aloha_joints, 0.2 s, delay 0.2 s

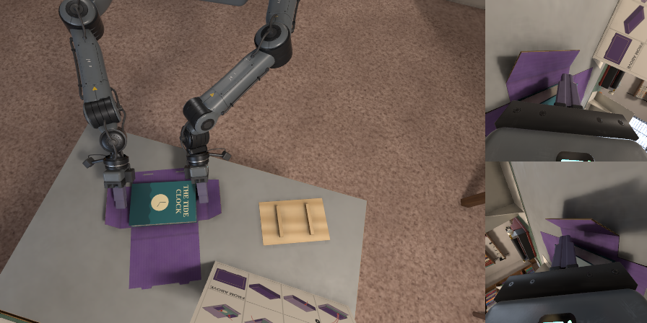R joints 83 17 -102 48 -27 -15 16, 832 -153 40, 77 11 -63, -62 -13 -78, 0. L joints 87 4 -109 51 -50 -36 56, 776 96 40, 74 22 -64, 62 13 77, 0. Torso joints 381. Base. Camera 975 200 890, -38 0 -93, -14 99 6
[1.525, 0.070, -1.896, 0.885, -0.871, -0.620, 0.982, 0.00, 1.448, 0.299, -1.783, 0.833, -0.480, -0.263, 0.286, 0.00, 0.381, 0.000, 0.000, 0.000]

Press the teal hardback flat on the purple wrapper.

[1.485, 0.024, -1.907, 0.812, -0.826, -0.621, 0.958, 0.00, 1.417, 0.267, -1.784, 0.805, -0.456, -0.278, 0.283, 0.00, 0.381, 0.000, 0.000, 0.000]
